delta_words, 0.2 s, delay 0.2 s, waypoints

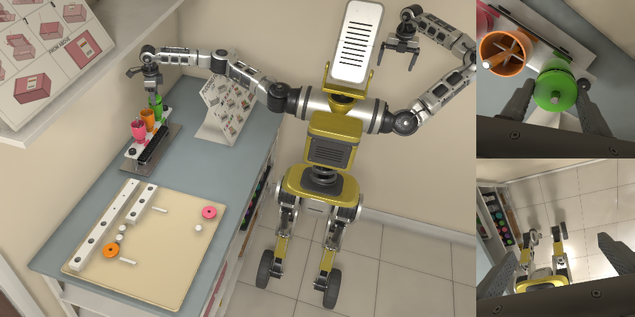R 639 835 1402, 0 100 0, 95 0 -30, 110. L -340 1027 1421, 0 100 0, -4 0 100, 56. Base. Camera 1250, 1 70 72, 100 -2 0

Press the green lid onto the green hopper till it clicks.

R right 0 L down 14 tipaway 0 close 10 B500500500
